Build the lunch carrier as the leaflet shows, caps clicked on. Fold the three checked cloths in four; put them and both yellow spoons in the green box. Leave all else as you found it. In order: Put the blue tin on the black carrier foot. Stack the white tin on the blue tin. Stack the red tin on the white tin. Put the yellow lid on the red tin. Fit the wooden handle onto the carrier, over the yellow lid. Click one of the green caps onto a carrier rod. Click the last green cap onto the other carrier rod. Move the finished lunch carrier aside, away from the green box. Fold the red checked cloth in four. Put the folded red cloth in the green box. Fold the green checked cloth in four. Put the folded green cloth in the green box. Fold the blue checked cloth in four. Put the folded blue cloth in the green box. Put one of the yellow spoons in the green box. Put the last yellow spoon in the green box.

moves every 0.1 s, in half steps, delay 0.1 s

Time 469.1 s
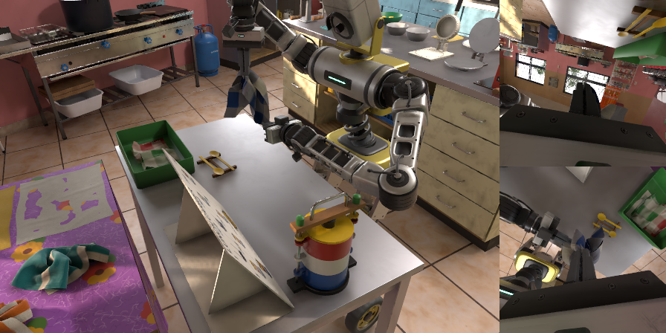C534 R494598518500600500402500522002e492560588 L509644525452520585413500451003e583636424

hold
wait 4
R500502500498498501500 L505498490496500498500
R503506501494496501500 L511496476491502494500
R507510503489492502500 L521492458485502491500
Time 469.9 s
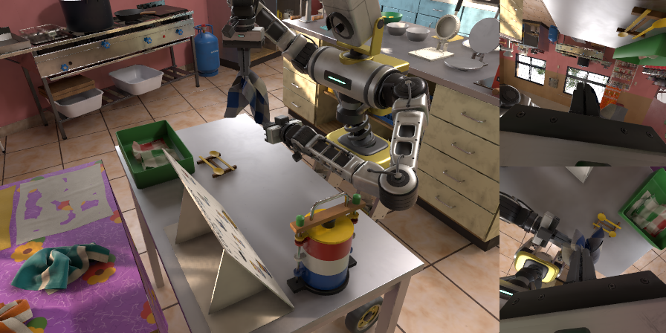C534 R494599518500600499402500522002e492560589 L509644524452522585413500451002e584635424

R508514505487488501500 L529490444478502488500
R509516504482484502500 L531488433472502485500
R511516503479484501500 L534486429471502483500e538440478
R511518503479484501500 L534484429471502483500e538440481
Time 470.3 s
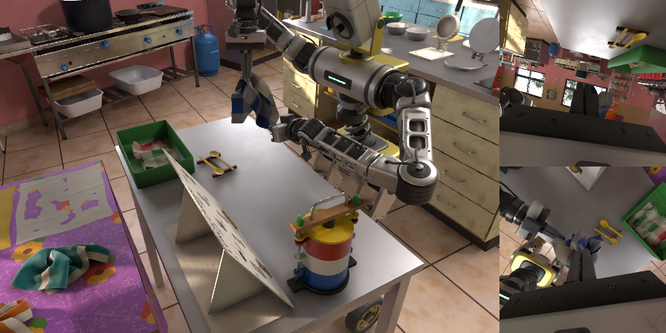C534 R496602518498599489401500513002e490563595 L515641513456539581412500452002e591626419

R510522501479482501500 L533480432471502483500
R512528500477480500500 L530474434468502482500
R513532499476480499500 L528470435467502481500
R516532499475480497500 L527468438467502481500
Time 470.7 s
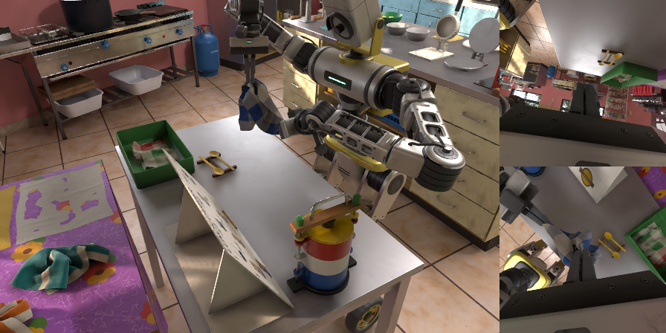C534 R498607519500596472400500499002e488569604 L522637498463561570412500453002e598614415

R515534498475480497500 L527464441468502482500
R517536494474480495500 L524458447468502482500
R519538488472480494500 L521450454468502482500e484442505
R519540486472480494500 L518444461468502482500
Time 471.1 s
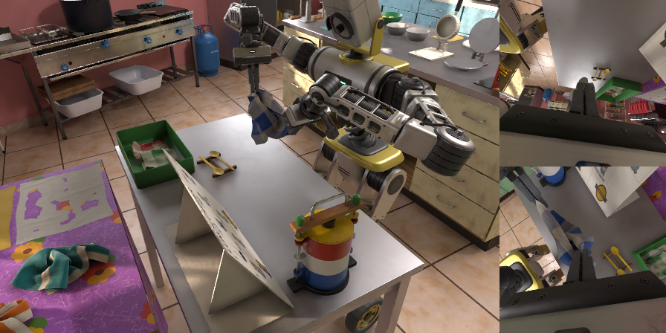C534 R502614518507589455401500484002e486579612 L527629485473580553411500454002e599605415

R520540483472480494500 L515438467471500483500
R521538480473480491500 L510436478472500485500
R521536477473482491500 L504434488473500486500
R520534476476486491500 L496434498475500487500
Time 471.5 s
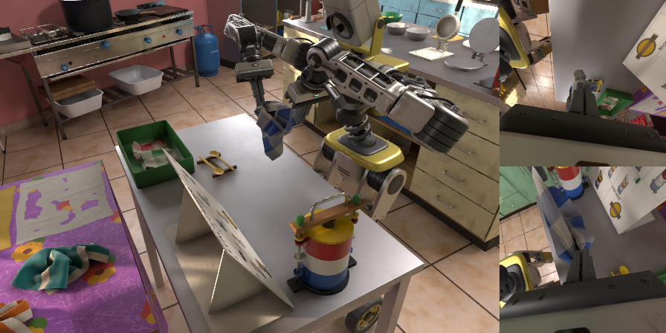C534 R506623514520577439405500469002e485590618 L531616477483593533411500455002e592592418

R522532475478486490510e494526501 L493436504478500488500
R518528477480488491505 L492444505482500490500
R513522480484492493504 L494456506486500492500
R509514488490494495500 L496474505490500495500e488466522
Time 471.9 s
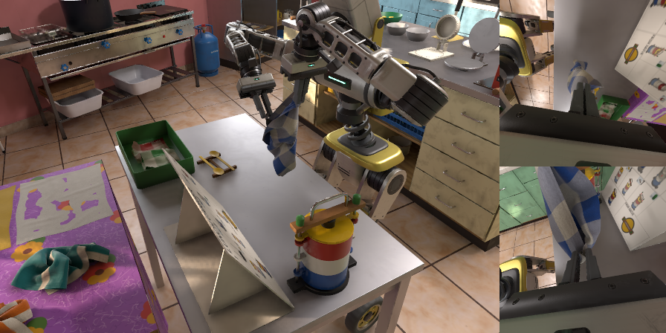C534 R510630508531564430409500460007e484596618 L529602478492598517411500454002e583580425

R505508492493496497521 L497486502e500474514
R501504494 L497492502497500499500e501484509
R501506497497500499507
R499512503495498496500 L499498503
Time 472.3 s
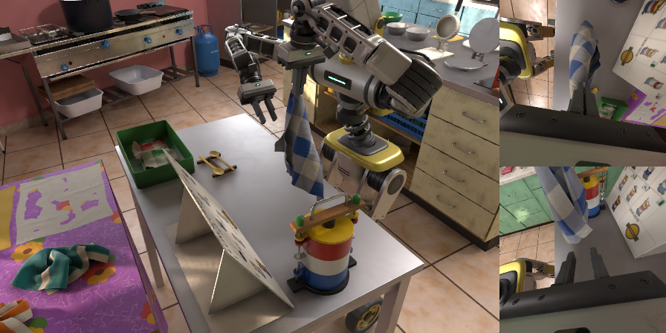C534 R512632506535559427410500457028e483599618 L529598478494599512411500454002e581574429

R496520509492498495504
R492528517490500495500
R489536524487498494500
R487540525486498492500
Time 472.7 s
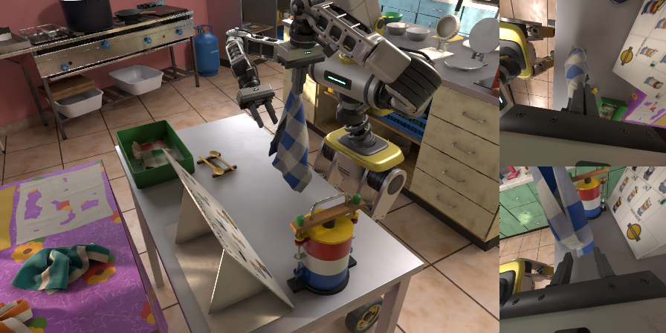C534 R511636508537554424410500456039e485603622 L529597479494599511411500454002e581574429

R486538523486498492503
R490528518490498495500
R493518511493500497500
hold
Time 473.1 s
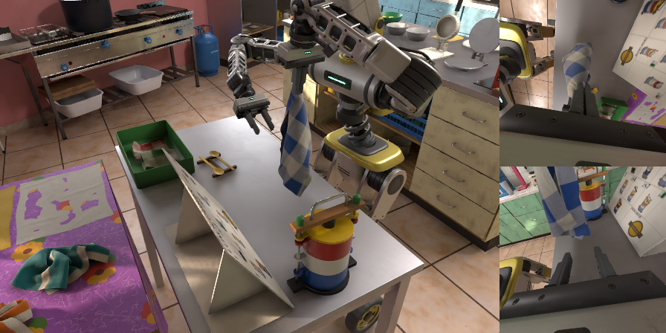C534 R508644513541544420411500455042e489610628 L529597479494599511411500454002e581574429

R498504501
hold
hold
hold
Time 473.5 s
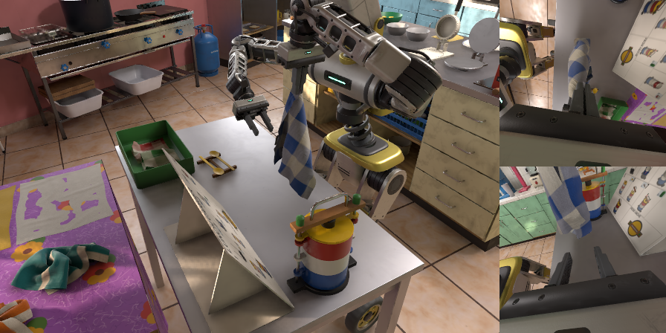C534 R508645513541543419411500455042e490611629 L529597479494599511411500454002e581574429

hold
hold
hold
hold
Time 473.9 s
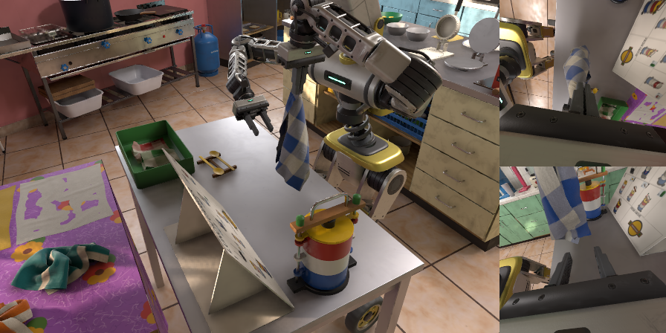C534 R508645513541543419411500455042e490611629 L529597479494599511411500454002e581574429

hold
hold
hold
hold
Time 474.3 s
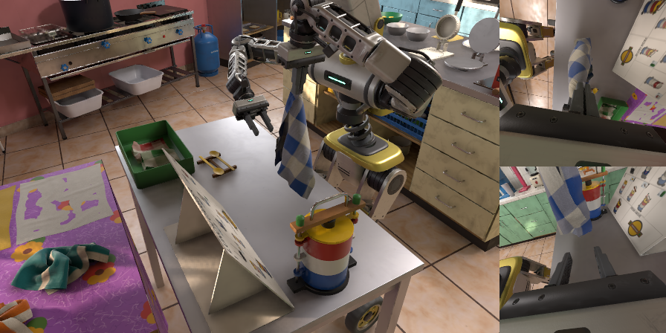C534 R508645513541543419411500455042e490611629 L529597479494599511411500454002e581574429

hold
hold
hold
hold
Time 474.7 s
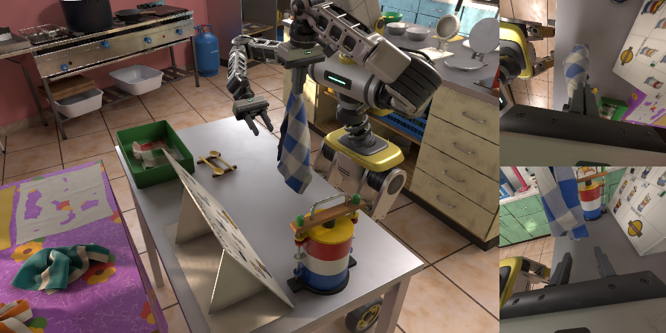C534 R508645513541543419411500455042e490611629 L529597479494599511411500454002e581574429

hold
hold
hold
hold
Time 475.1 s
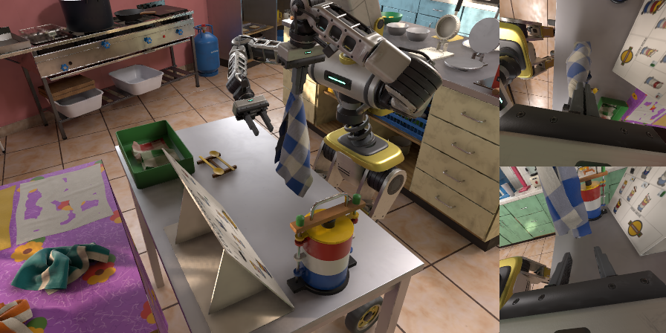C534 R508645513541543419411500455042e490611629 L529597479494599511411500454002e581574429

hold
hold
hold
hold
